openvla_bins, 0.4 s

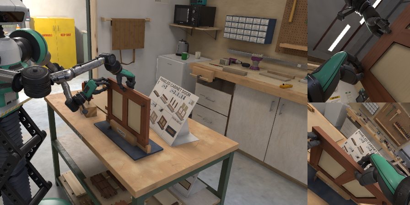R -146 -64 1292, 3 90 44, 67 -35 66, 12, tips 21 43 120, 23 72 125, 3 68 123, -10 40 66, -21 39 60. L -265 -99 1420, 76 -19 63, -23 82 53, 12, tips 15 -30 124, 24 -56 125, 6 -60 125, -11 -43 56, -22 -42 51. Base. Camera 700, 6 -93 -37

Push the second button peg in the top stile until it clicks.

128 128 128 128 128 128 0 128 128 128 128 128 128 128 128 128 128 128 128 128 128 128 128 128 128 128 128 128 80 128 130 128 127 115 127 128 122 128 128 129 133 128 129 132 128 128 128
